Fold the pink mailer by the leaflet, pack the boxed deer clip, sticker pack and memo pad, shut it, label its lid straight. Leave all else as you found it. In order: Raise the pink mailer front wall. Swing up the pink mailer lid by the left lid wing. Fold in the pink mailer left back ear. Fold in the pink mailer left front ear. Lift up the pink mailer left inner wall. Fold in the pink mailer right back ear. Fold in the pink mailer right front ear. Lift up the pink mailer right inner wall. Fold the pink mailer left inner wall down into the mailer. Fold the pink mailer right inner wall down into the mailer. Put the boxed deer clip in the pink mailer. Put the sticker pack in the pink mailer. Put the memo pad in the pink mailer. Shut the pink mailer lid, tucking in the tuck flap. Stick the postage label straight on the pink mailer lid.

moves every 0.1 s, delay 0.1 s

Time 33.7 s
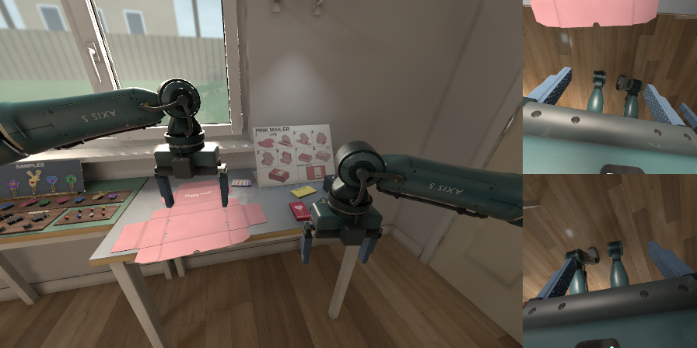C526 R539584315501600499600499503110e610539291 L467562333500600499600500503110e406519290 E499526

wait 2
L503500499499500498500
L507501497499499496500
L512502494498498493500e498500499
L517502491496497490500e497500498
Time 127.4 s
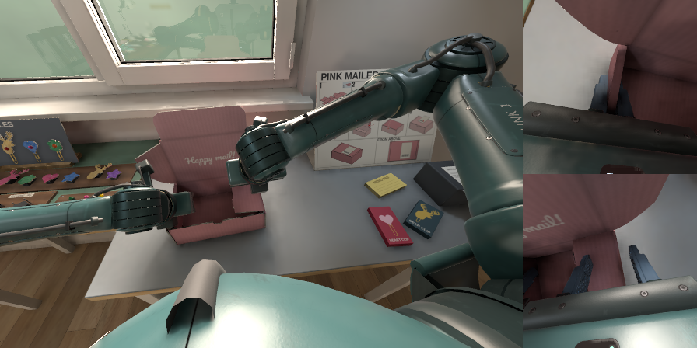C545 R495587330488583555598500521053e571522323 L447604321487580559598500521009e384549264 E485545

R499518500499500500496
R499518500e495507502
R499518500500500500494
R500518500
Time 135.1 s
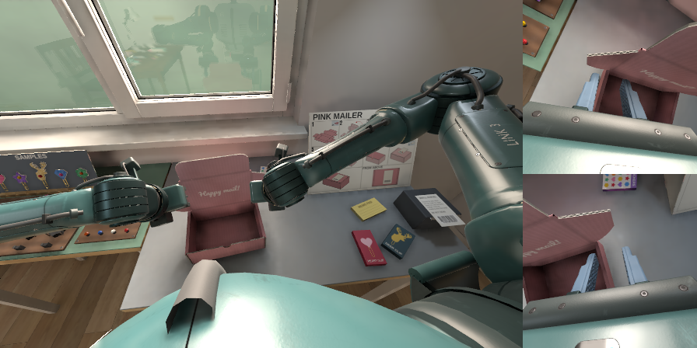C545 R514603330494586551600502507047e589531318 L446600317497587550590480538040e378548255 E485545

R572508488483519501500e568503455 L494486484487479468500
R572508488483519501500e564504447 L495486487486480468500
R572509488485519501500 L495485491485480468500
R571510489488519501500 L493485495484480468500
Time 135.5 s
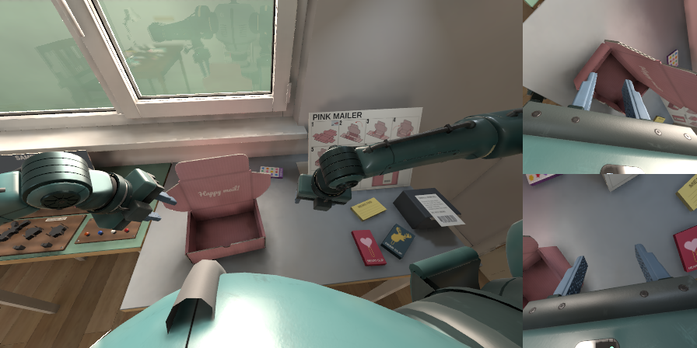C545 R541606325503595532598503482076e611533303 L444595311523590537563457565040e373547244 E485545

R570513490493519500500 L492483500483481468500
R569515491497519499500 L492483504483482469500
R569517491499519499500 L492482509482482469500
R570517492499519499500e515515436 L492483514482483468500
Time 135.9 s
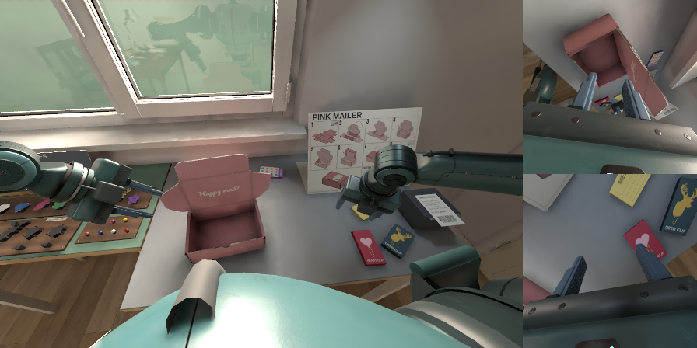C545 R570612321509598519590501456076e629540275 L441588311554580528519457588040e370547233 E485545

R569517492500519499500e508513443 L494486521481485467500
R566517492500519500500e503511451 L496490527481487468500
R557515493500516499500e501505464 L501495531485492473500
R544511494500512499500e499504477 L504500530489496479500
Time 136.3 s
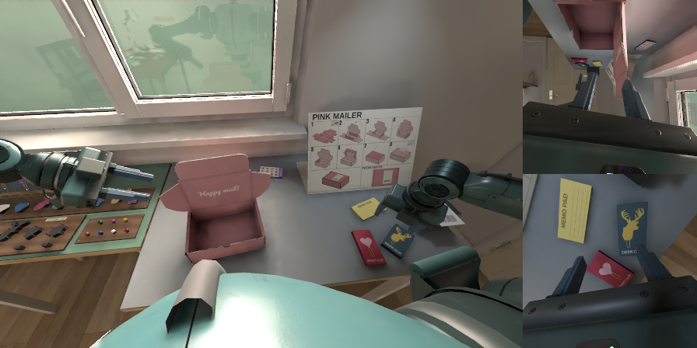C545 R599619318513598515574500433076e633545250 L438581320580555524482483597040e371552235 E485545

R525505497500507499500 L504502519494499488500
L502501507
hold
R499500500
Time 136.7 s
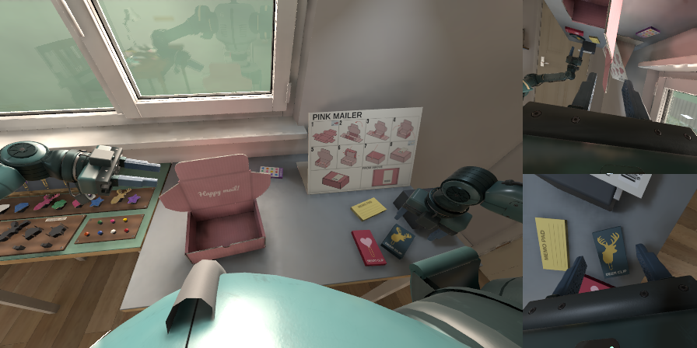C545 R611622317516598513566500425076e633547244 L439582328589540522477498597040e374557242 E485545

R500503500500500500504
R498515500
R497527499
R497533498e501490522
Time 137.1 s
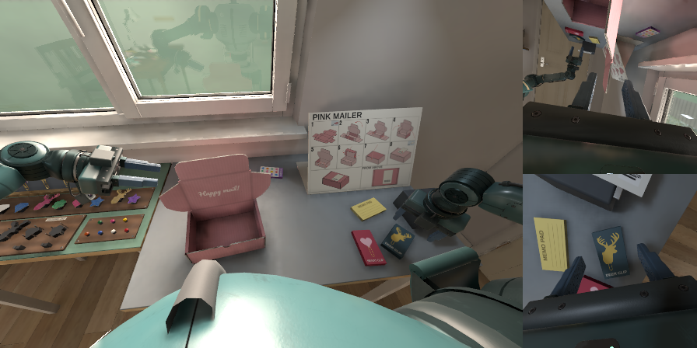C545 R611624317516598513566500425080e633546245 L439582328589541522477497597040e374557242 E485545

R497532497e501485525
R497525498500499500500e500490521
R498515499e499497513
R500507500e500498506
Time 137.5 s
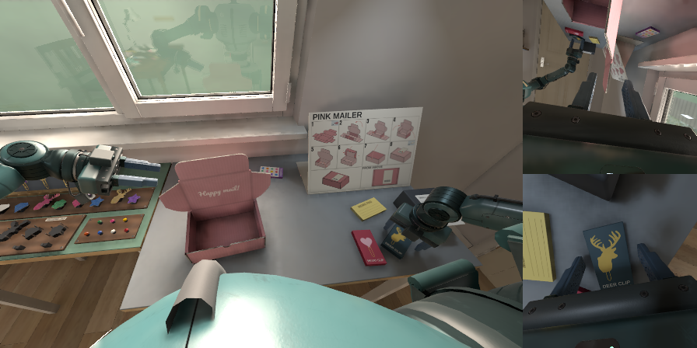C545 R610637316516598513566499425080e633542254 L439581328589541522477497597040e374556242 E485545

hold
hold
R500499501500500500476
L500500500
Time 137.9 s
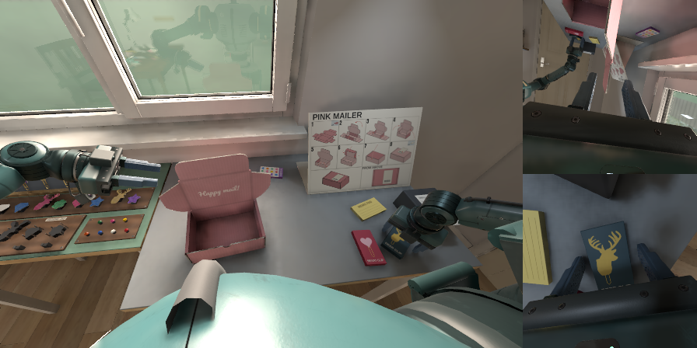C545 R610639316516598513566500425080e633541256 L439582328589541522477497597040e374557242 E485545

R500500500
hold
hold
R500500500500500500497
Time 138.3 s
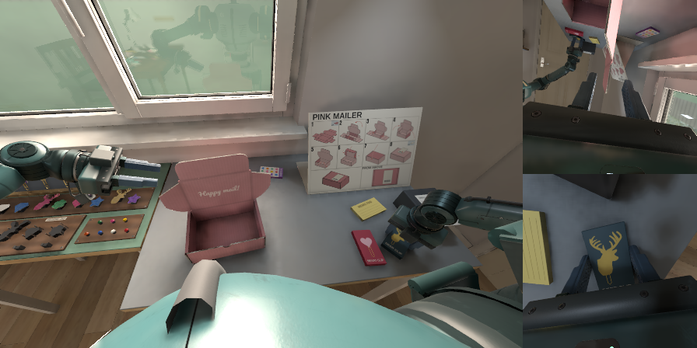C545 R610639316516598513566500425058e633541256 L439582328589541522477497597040e374557242 E485545

hold
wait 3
R487477502500496500500
R471456505500491500500
R454455507500485500500
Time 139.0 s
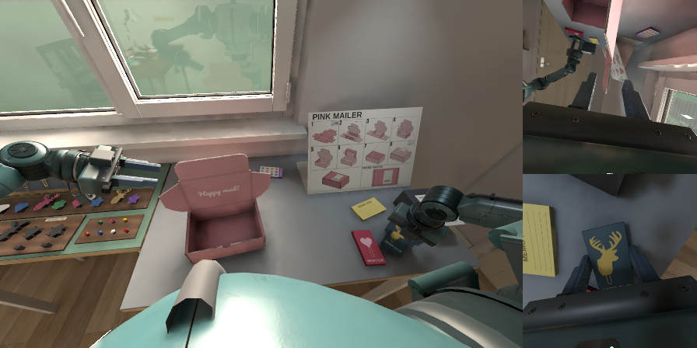C545 R606633316515598514569500428057e633541255 L439582328589541522477497597040e374557242 E485545

R441467509500481500500
R434474511500478500500
R432475511500478500500
R431477510500478500500
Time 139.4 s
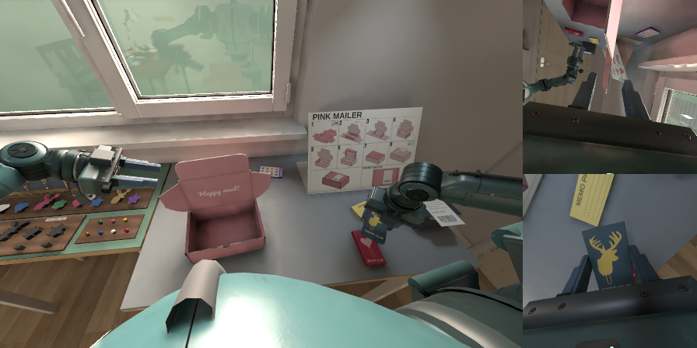C545 R581619320511598518587500450057e632541263 L439582328589541522477497597040e374557242 E485545

R431481510500478501500
R430488510500477501500e468493566
R429494510500477500500e457490566
R429498511500476500500e449491563
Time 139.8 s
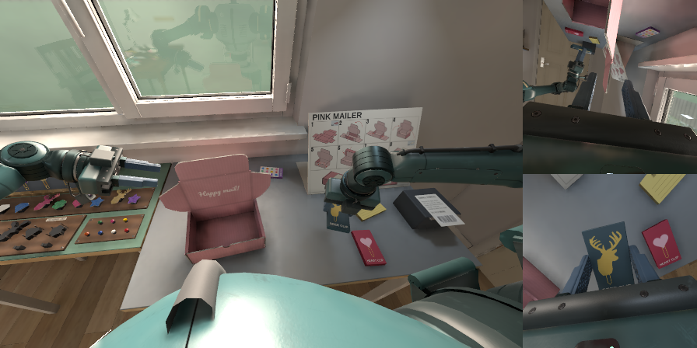C545 R552612324504598520598500481057e622540289 L439582328589541522477497597040e374557242 E485545

R428500509499476500500
R427499508500478501500
R428500505500482501500
R428501499500488501500e435502534
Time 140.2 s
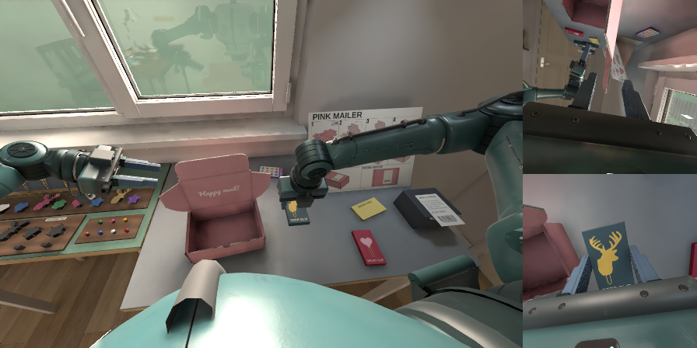C545 R521611327498598520599500514057e599537313 L439581328589541522477497597040e374557242 E485545

R429502493500493501500e431503527
R430504489e429506519
R433507489e431508512
R445512493 Le499498500
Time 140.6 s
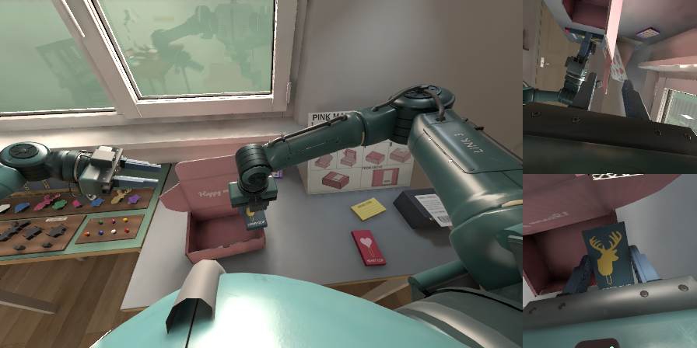C545 R491613324496598520597500522057e569539325 L439582328589541522477497597040e374556242 E485545

R460516496
R479513498
R493506500
hold
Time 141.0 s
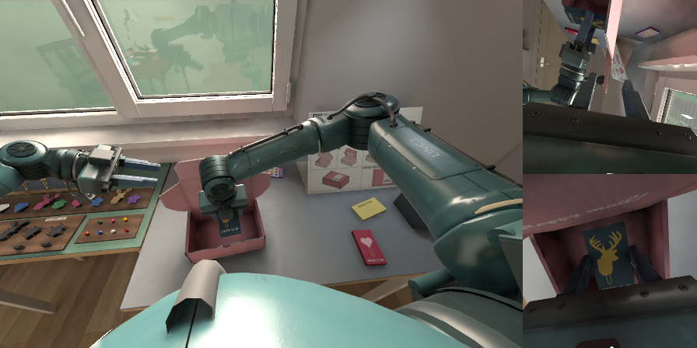C545 R477618322496598520597500522057e551543326 L439581328589541522477497597040e374556242 E485545

hold
R501500500
hold
R501500500
hold
R501500500
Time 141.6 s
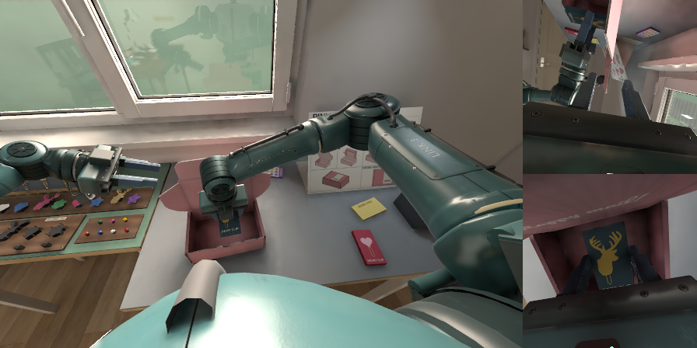C545 R477618322495598520597500522057e551543326 L439581328589541522477497597040e374556242 E485545

hold
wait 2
R500517500
R501534501
R501542501
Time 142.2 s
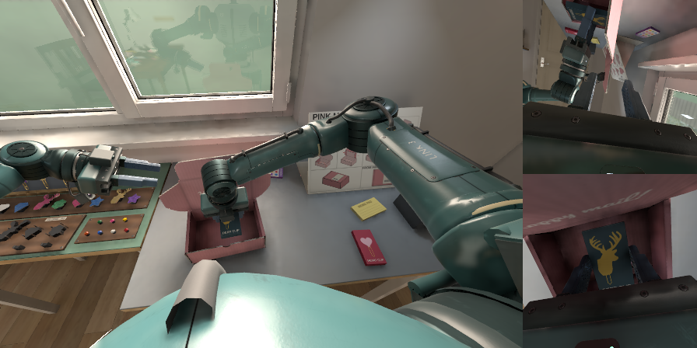C545 R478623322495598520597500522057e551544326 L439581328589541522477497597040e374556242 E485545

R500539501
R500529500
R500517500500500500517
R500508500
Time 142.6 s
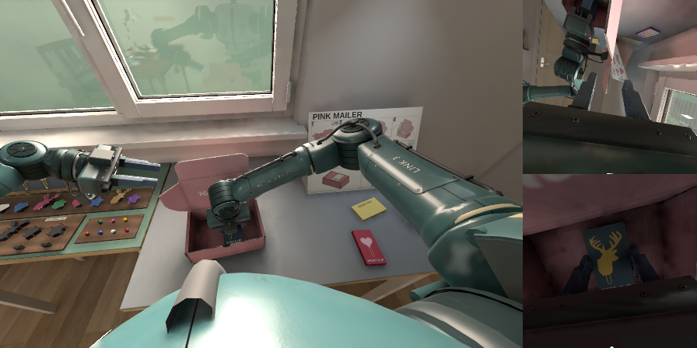C545 R478637323495598520597500522057e549554324 L439581328589541522477497597040e374556242 E485545

hold
hold
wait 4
R500499501
hold
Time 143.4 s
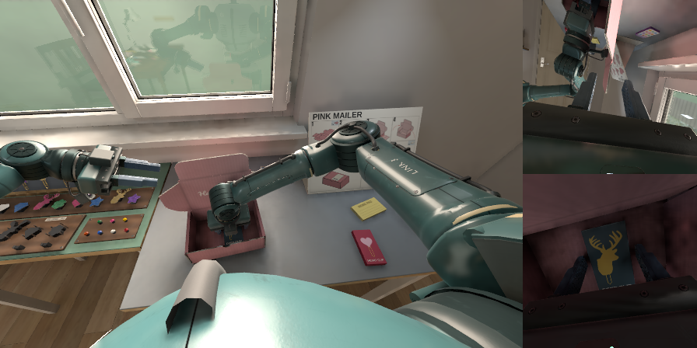C545 R478638322495598520597500522074e549555324 L439581328589541522477497597040e374556242 E485545

hold
hold
R500475499500500500536e501483503
R501449499e508467506
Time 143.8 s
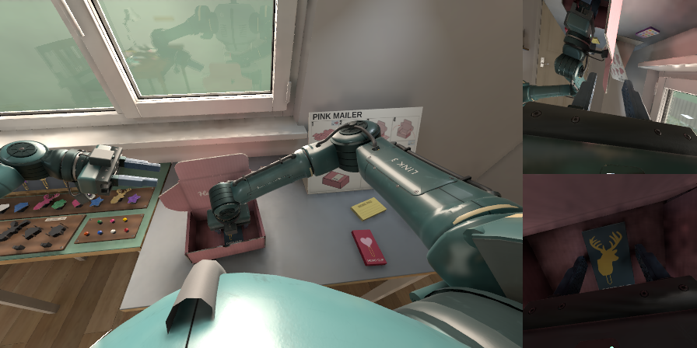C545 R478634322495598520598500522074e549553325 L439581328589541522477497597040e374556242 E485545

R506438499e513464505
R516444498e522469503
R534458500e538474501
R550475502e552482496
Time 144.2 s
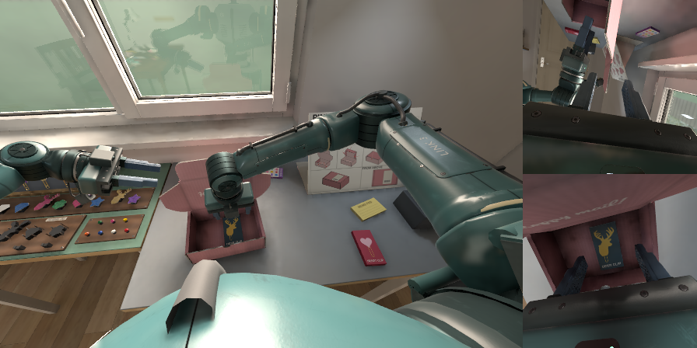C545 R482613322495598520597500522074e555542326 L439582328589541522477497597040e374556242 E485545

R559487508500501500500e559488490
R560494514500502500500e562493485 Le500501500
R560498519500503499500e562498480
R559500522500503499500e556496476
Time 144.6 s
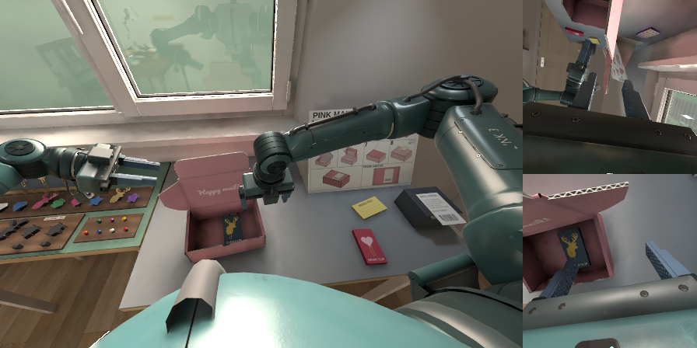C545 R506607327495598520598501521108e579536323 L439581328589541522477497597040e374556242 E485545

R559503524500504499500
R555500528500506500500
R541500538499511500500
R523500549500515499500
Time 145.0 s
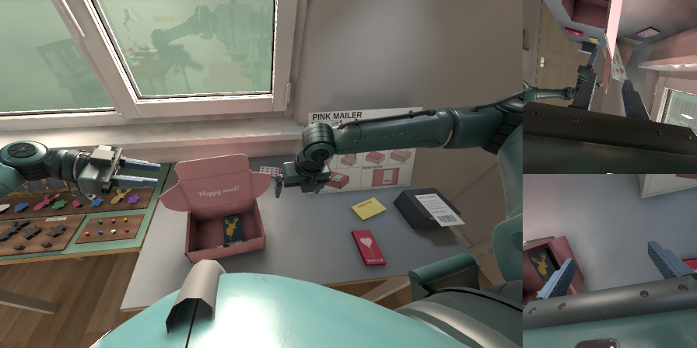C545 R531608341497598520599501510110e603536310 L439581328589541522477497597040e373556242 E485545

R498501555500512499500e478500516
R478501555500507499500e462500525
R467501553500504500500e453501527
R464503551500503500500e450505524
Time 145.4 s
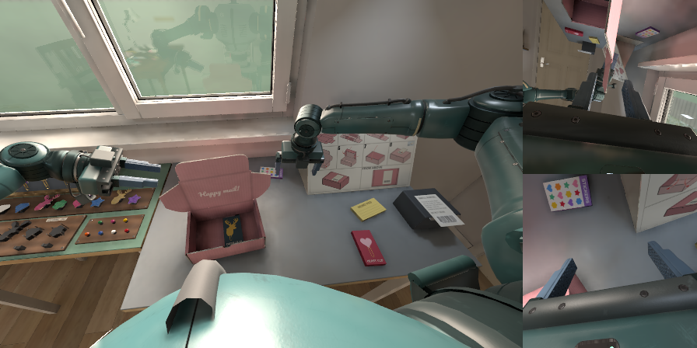C545 R527609361501598520600500498110e595536316 L439582328589541522477497597040e374556242 E485545

R466510549501502500500e449509520
R469522546501502500500e447517516
R478537539501503500500e451525511
R485548530e458530505
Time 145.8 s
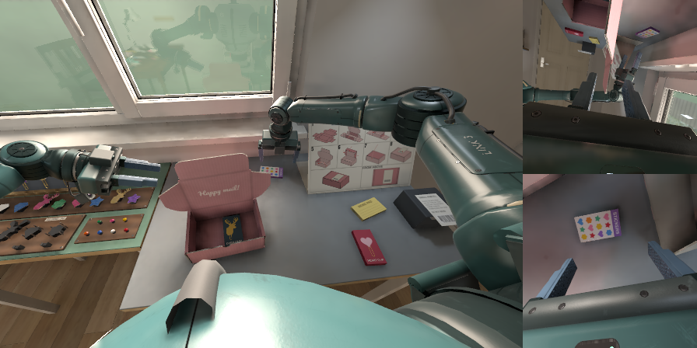C545 R514614381501598520600500494110e574540324 L439581328589541522477497597040e374556242 E485545

R493548517501501500500
R496540508
R498522503
R499508501
